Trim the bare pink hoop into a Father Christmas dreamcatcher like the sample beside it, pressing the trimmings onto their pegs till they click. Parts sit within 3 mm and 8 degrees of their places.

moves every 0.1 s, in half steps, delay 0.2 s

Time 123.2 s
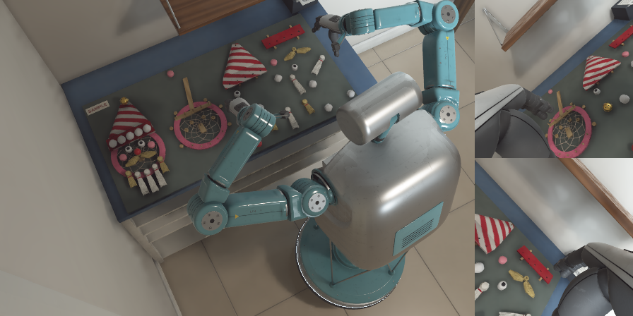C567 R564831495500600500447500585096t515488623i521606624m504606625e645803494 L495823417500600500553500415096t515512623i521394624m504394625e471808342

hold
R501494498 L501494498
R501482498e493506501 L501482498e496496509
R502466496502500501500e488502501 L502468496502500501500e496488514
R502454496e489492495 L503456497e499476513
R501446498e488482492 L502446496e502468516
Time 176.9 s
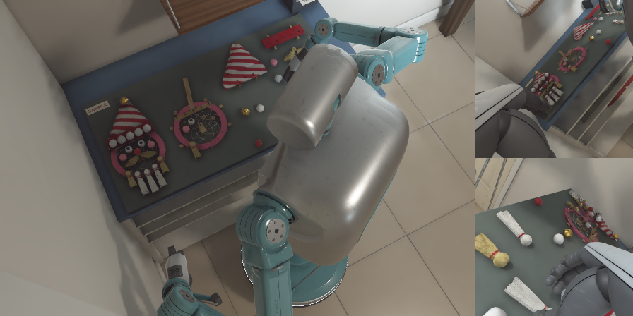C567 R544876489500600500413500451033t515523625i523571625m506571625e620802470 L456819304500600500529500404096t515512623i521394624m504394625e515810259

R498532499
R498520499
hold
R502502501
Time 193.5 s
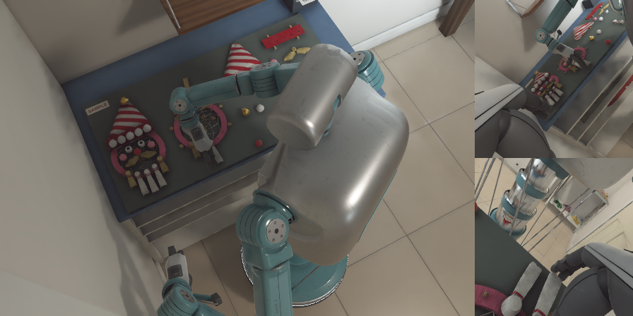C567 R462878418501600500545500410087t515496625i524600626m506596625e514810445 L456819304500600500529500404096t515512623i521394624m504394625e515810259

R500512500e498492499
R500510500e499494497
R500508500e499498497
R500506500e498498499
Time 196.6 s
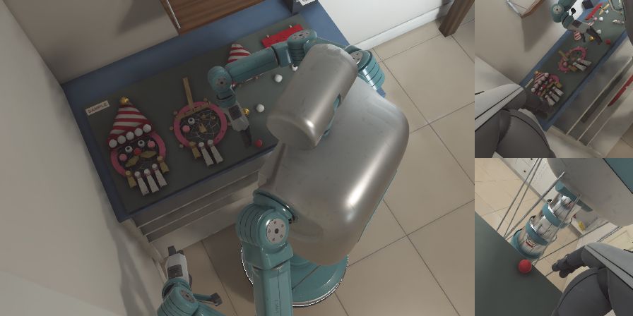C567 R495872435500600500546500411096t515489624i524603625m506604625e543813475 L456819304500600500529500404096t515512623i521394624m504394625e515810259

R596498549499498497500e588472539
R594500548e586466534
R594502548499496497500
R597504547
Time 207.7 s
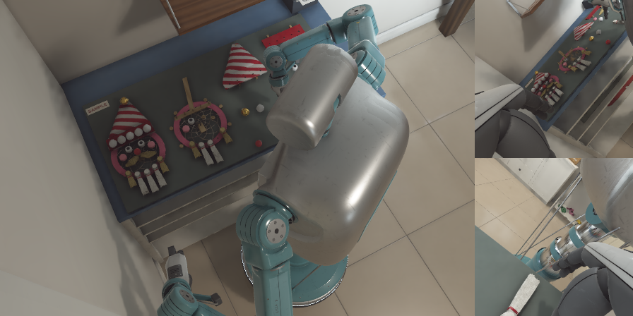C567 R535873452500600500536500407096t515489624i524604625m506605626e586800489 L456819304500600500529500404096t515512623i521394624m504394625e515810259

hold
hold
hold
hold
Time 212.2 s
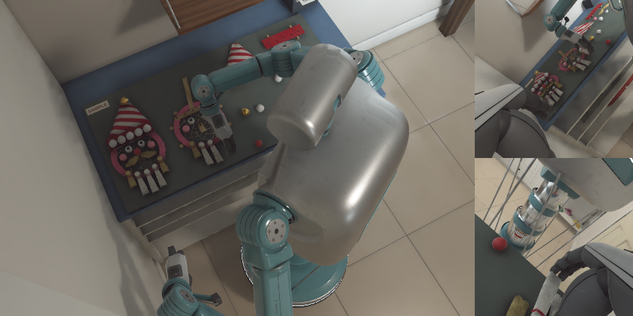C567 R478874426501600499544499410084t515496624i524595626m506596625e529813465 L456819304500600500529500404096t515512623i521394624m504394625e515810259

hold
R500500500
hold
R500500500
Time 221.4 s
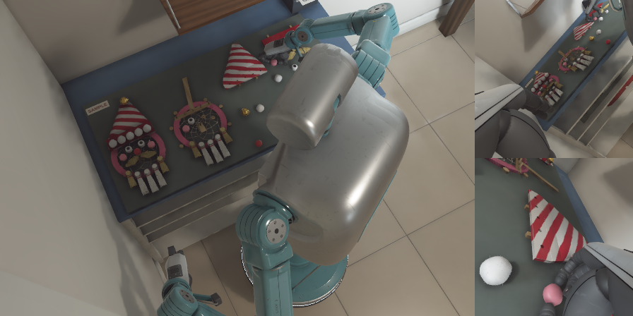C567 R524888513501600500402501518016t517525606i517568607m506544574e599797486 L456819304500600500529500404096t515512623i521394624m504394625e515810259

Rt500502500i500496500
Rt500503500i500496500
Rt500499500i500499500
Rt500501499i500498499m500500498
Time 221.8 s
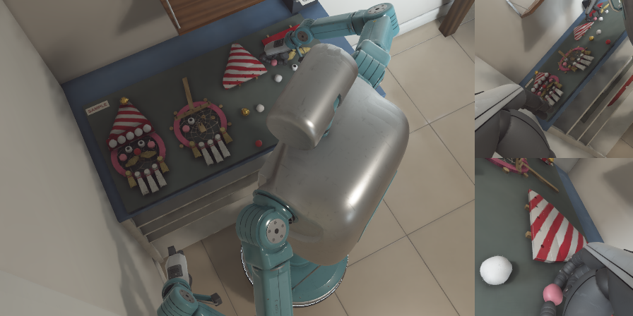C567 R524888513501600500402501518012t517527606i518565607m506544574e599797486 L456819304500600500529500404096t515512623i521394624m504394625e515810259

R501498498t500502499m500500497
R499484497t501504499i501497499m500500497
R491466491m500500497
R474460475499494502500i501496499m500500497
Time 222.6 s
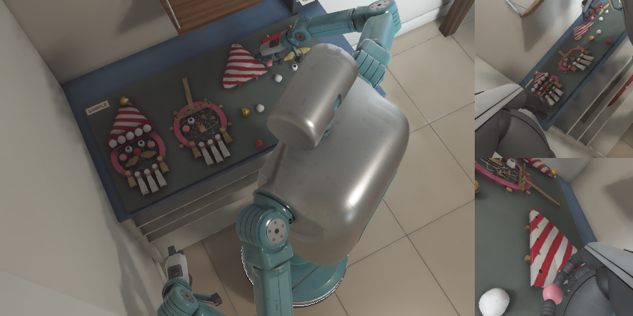C567 R518880506500600500401500512010t518529606i518564607m506544568e600794487 L456819304500600500529500404096t515512623i521394624m504394625e515810259

R420490419500480500500
R420494419499478502500
R420496419499478502500
R421498417500478500500m500501499
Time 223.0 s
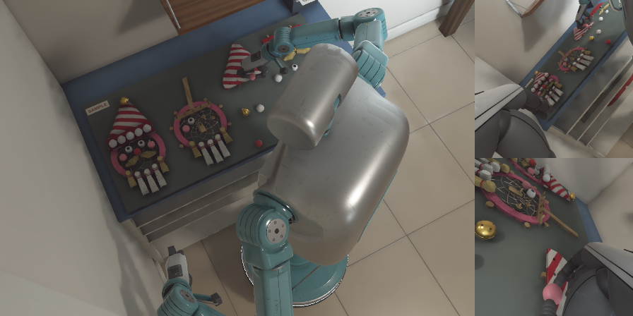C567 R501878489501600500400501498010t518529606i518564607m506544565e593802486 L456819304500600500529500404096t515512623i521394624m504394625e515810259

R421500417500480500500
R423502418500480500500
R422504419500480500500
R425504423500480500500
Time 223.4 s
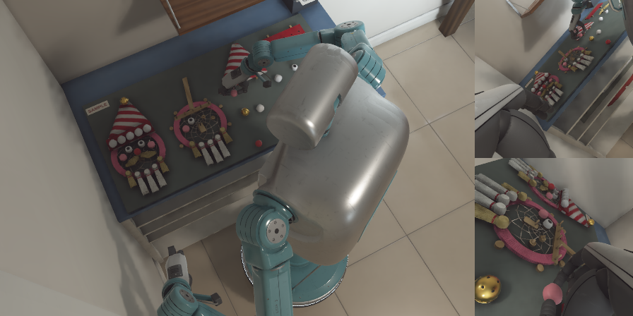C567 R485878472500600500402500482011t518529606i518564607m506545565e579811483 L456819304500600500529500404096t515512623i521394624m504394625e515810259

R432506431499482502500
R454516451499486502500
R475522473
R490516489500498500500
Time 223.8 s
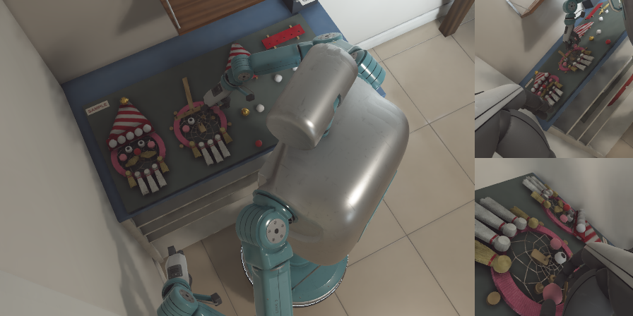C567 R470879457500600500405500469011t518529606i518564607m506545565e563818478 L456819304500600500529500404096t515512623i521394624m504394625e515810259

R497506497
hold
hold
hold
hold
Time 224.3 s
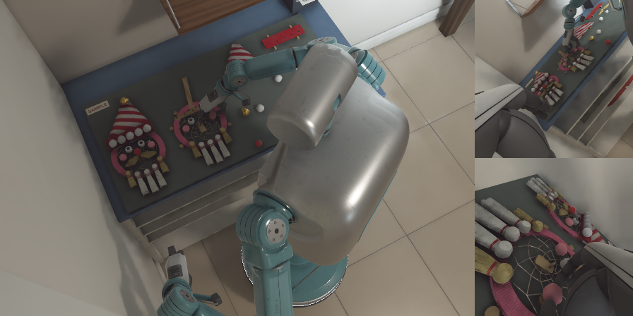C567 R468882454500600500406500467011t518529606i518564607m506545565e559820475 L456819304500600500529500404096t515512623i521394624m504394625e515810259

R501500503
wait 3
R500504500
R500510500
R500512500500498500500
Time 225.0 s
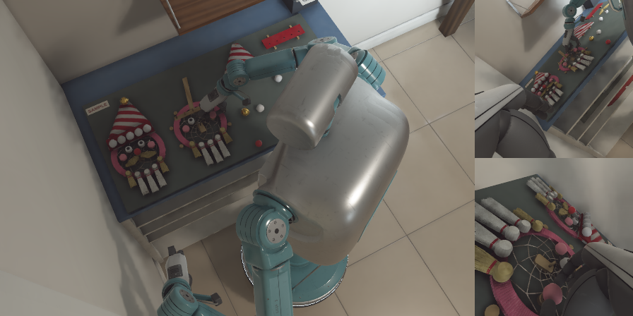C567 R468882455500600500406500467011t518529606i518564607m506545565e559820475 L456819304500600500529500404096t515512623i521394624m504394625e515810260

R500512500
R500512500
R500510500
R500506500
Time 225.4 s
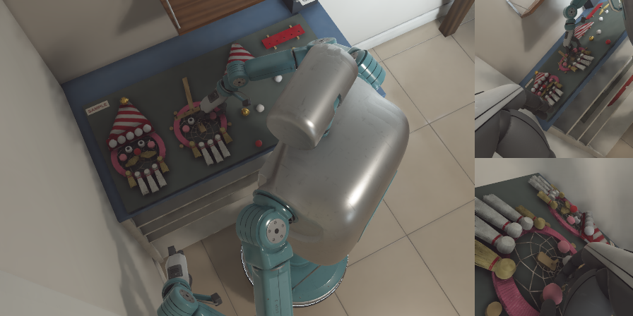C567 R468884455500600500406500466011t518529606i518564607m506545565e559820475 L456819304500600500529500404096t515512623i521394624m504394625e515810260

hold
hold
Rt499501499i501497499
Rt500501500i500499500
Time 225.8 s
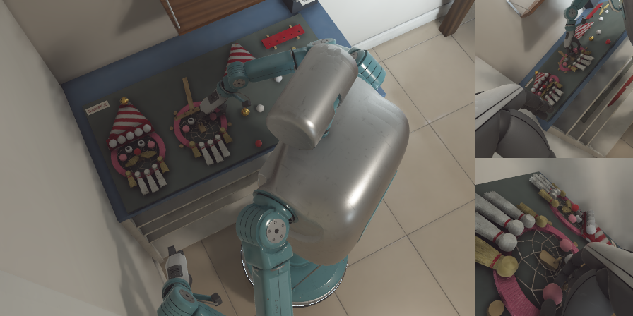C567 R468886455500600500406500466011t518529606i518564607m506545565e558821474 L456819304500600500529500404096t515512623i521394624m504394625e515810260

Rt500499500i500501500
Rt500498500
Rt500498500i500502500
Rt500497500i500502500
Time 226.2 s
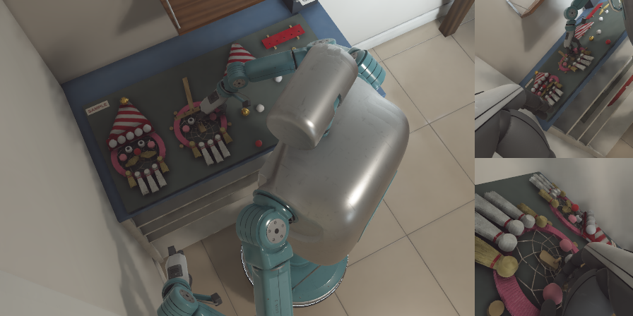C567 R468886455500600500406500466011t518529606i518565608m506545565e558821474 L456819304500600500529500404096t515512623i521394624m504394625e515810260

Rt499494500i499506500m500500502
Rt499495500m500499505
Rm500500506
Rm500500506
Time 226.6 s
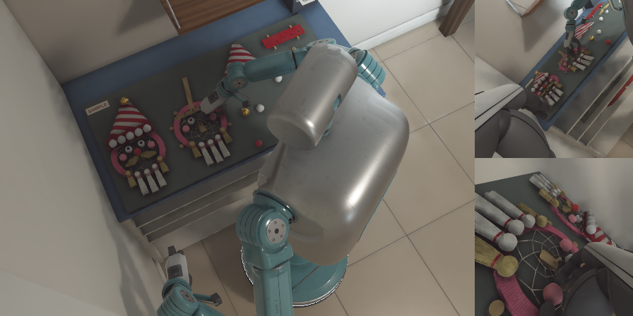C567 R468886455500600500406500466017t517524606i517568608m506545565e558821474 L456819304500600500529500404096t515512623i521394624m504394625e515810260

R499498502m500500505
R502482505
R503464517
R509462550
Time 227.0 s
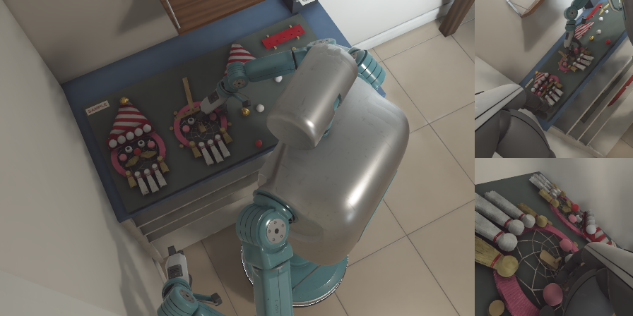C567 R468886455500600500406500466022t517521606i517572608m506544573e558821474 L456819304500600500529500404096t515512623i521394624m504394625e515810260

R516472583
R521482606
R523488611500502500500
R525490612
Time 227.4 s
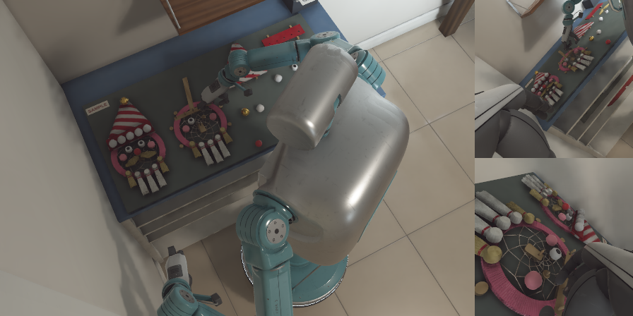C567 R469879462500600500406500466022t517521606i517572608m506544574e561816479 L456819304500600500529500404096t515512623i521394624m504394625e515810259

R533492609
R549492603
R563494594e537476521
R583498574
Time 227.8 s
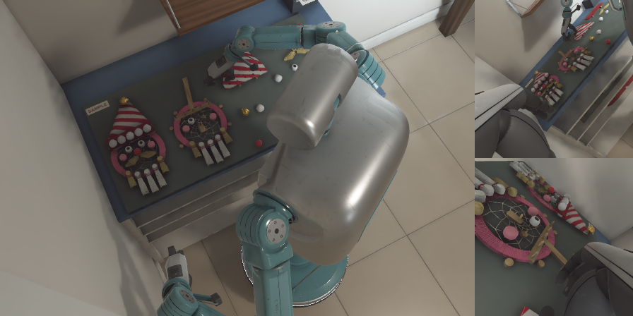C567 R474877485500600500406500467022t517521606i517572608m506544574e564811484 L456819304500600500529500404096t515512623i521394624m504394625e515810259

R598500556
R607502534
R612502519500502500500
R614504509
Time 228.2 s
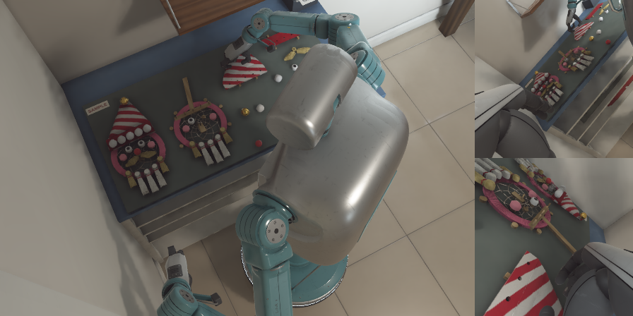C567 R492876504500600500406500467022t517521606i517572608m506544574e575806487 L456819304500600500529500404096t515512623i521394624m504394625e515810259

R617504504
R616504501
R613504502
R608504502
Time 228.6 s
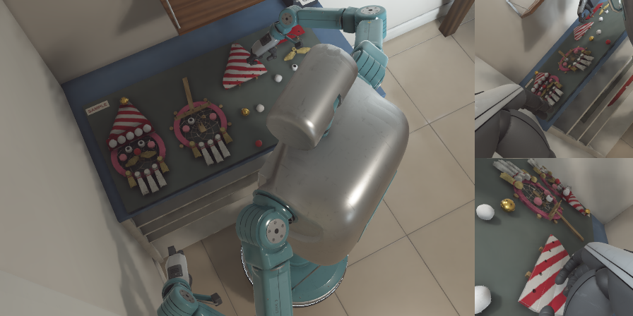C567 R516876506500600500405500468022t517521606i517572608m506544574e595799487 L456819304500600500529500404096t515512623i521394624m504394625e515810259

R600506503
R572514501
R541522501
R517518501
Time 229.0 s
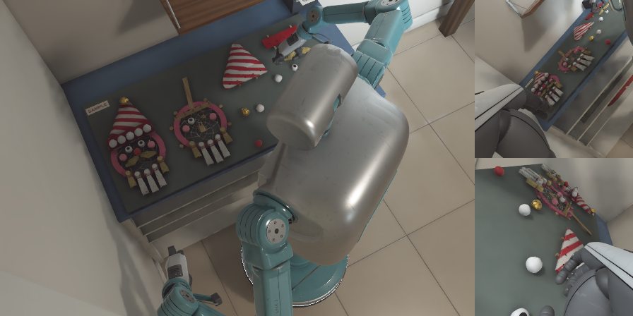C567 R538877507500600500405500468022t517521606i517572608m506544574e607786487 L456819304500600500529500404096t515512623i521394624m504394625e515810259

hold
hold
hold
R496518498t500501500i500499500e494510499
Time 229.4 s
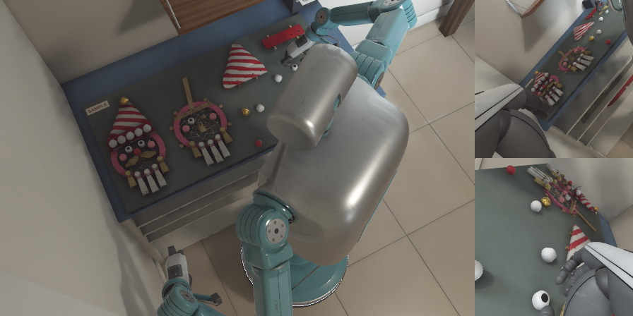C567 R544880507500600500405500468022t517521606i517572608m506544574e609786486 L456819304500600500529500404096t515512623i521394624m504394625e515810259

R496534500
R496538500
R498532499
R500520500
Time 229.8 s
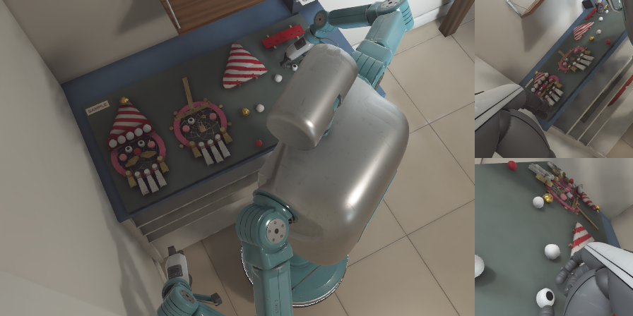C567 R543885507500600500405500468021t517522606i517571608m506544574e607789486 L456819304500600500529500404096t515512623i521394624m504394625e515810259

hold
hold
R502502501501500498500t500502500i500498500
Rt500505500i500495500
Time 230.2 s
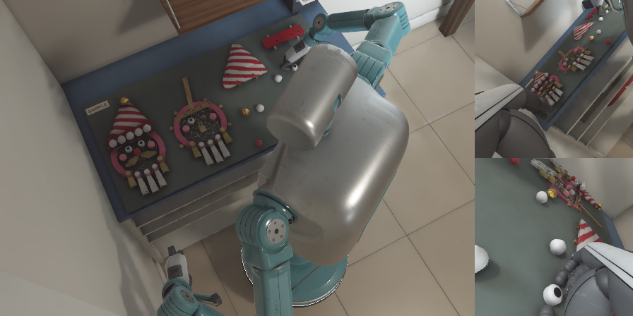C567 R543888507500600500405500468020t517522606i517571607m506544574e606793485 L456819304500600500529500404096t515512623i521394624m504394625e515810259

hold
Ri500496501
Rt501502500i501496501
Ri501495500
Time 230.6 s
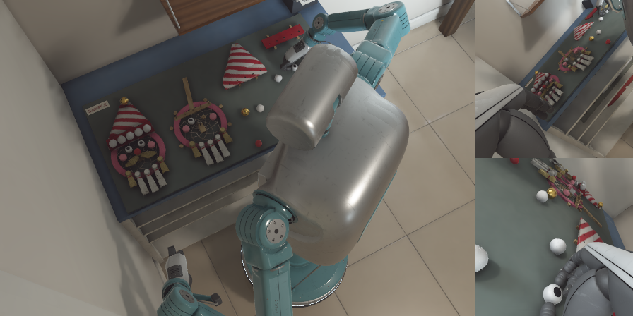C567 R543888507500600500405500468014t517526606i517567607m506544574e606793485 L456819304500600500529500404096t515512623i521394624m504394625e515810259

Rt501502500i501495500
Rt500503500i500495500
R501502498t499500500i500499500
Rt499501499i500497499m500500498
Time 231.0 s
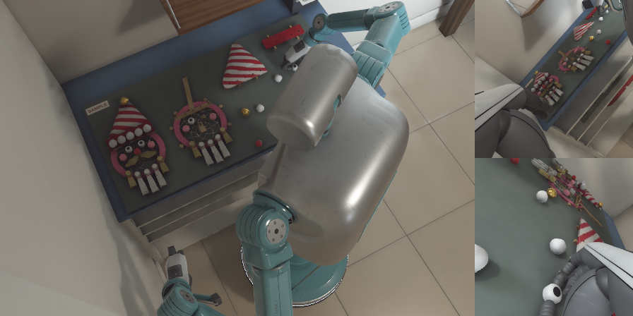C567 R543888507500600500405500468011t518528607i518564608m506544574e606793485 L456819304500600500529500404096t515512623i521394624m504394625e515810259

R501500498t500502498m500500497
R499484497t501504499i501496499m500500497
R492468494500498500500m500500497
R472460485500492500500m500500497
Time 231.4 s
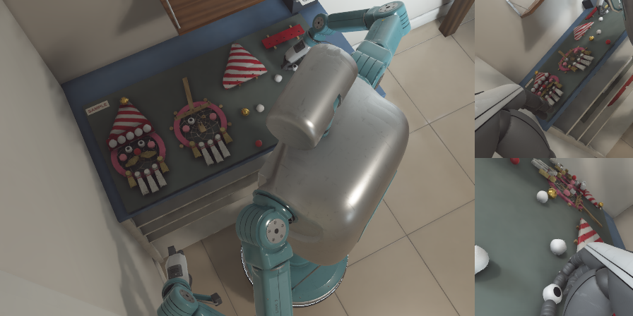C567 R543888507501600500405501468010t517529606i518563608m506544572e606793485 L456819304500600500529500404096t515512623i521394624m504394625e515810259

R449466471500484500500i500496498m500500497
R429476458500476500500m500500497
R414482447499472502500
R405486443499470502500m500500497
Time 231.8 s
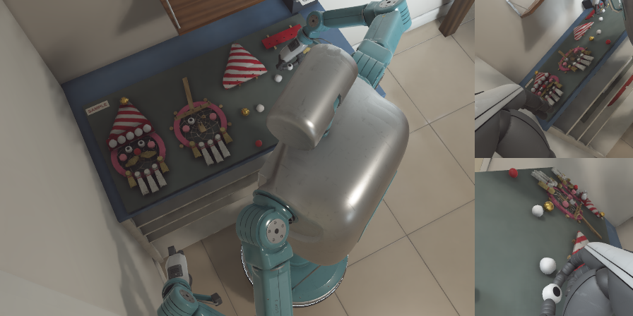C567 R536880502501600500408501460009t518529607i518563608m506544568e606789486 L456819304500600500529500404096t515512623i521394624m504394625e515810259

R405488443500468500500
R405490443500468500500
R405490443500470500500
R406492441500474500500
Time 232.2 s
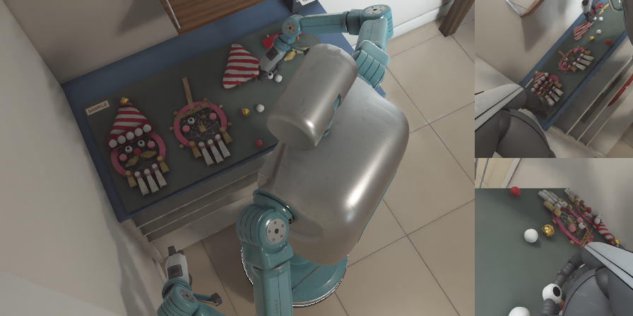C567 R516878491500600500419500441009t518529607i518563608m506544565e596799487 L456819304500600500529500404096t515512623i521394624m504394625e515810259

R406494441500478500500e413534494
R406496441500484500500e412528492
R405498443500488500500
R406500441499490502500
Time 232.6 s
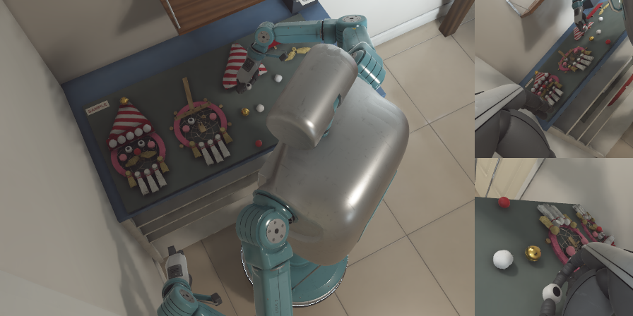C567 R496876478501600500431501427009t518529607i518563608m506544565e580808486 L456819304500600500529500404096t515512623i521394624m504394625e515810259

R405500443499490502500
R405502443500490500500
R407504443500490500500
R418508448500490500500
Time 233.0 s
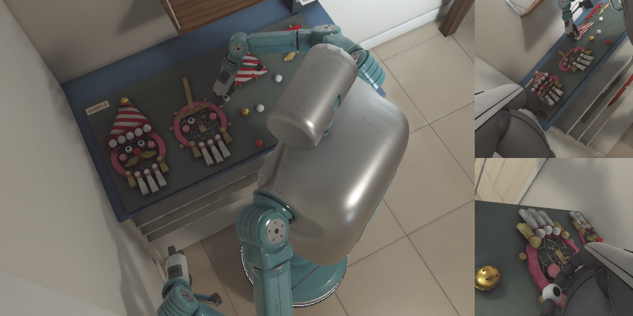C567 R477876466500600500437500422009t518529607i518563608m506544565e560813482 L456819304500600500529500404096t515512623i521394624m504394625e515810259

R432514457500492500500
R458524472
R479530488
R495522498501500503500
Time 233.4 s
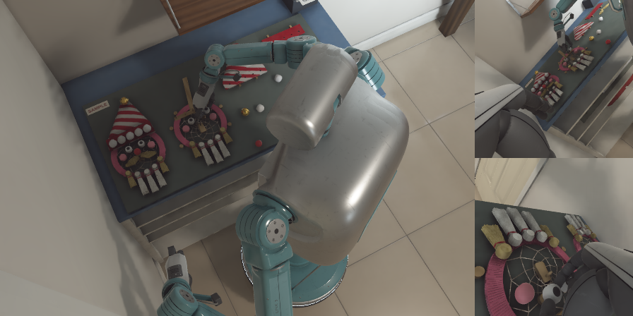C567 R462878457501600500442500419009t518529607i518563608m506544565e541814473 L456819304500600500529500404096t515512623i521394624m504394625e515810259

R500508500
R502502501
hold
hold
